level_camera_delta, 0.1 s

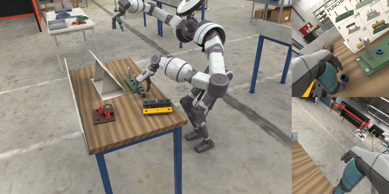R -302 560 2178, 0 100 -2, -65 1 76, 119, tips 21 -14 152, 30 130 154, 6 130 155. L -84 839 1474, 0 100 0, 93 0 36, 41, tips 21 -27 153, 33 -88 155, 9 -88 154. Base. Camera 894, -4 52 85, 100 8 0

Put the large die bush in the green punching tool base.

R500500500t500500500i500500500m500500500 L500518500499500500501t500500500i500500500m500500500 B500500500
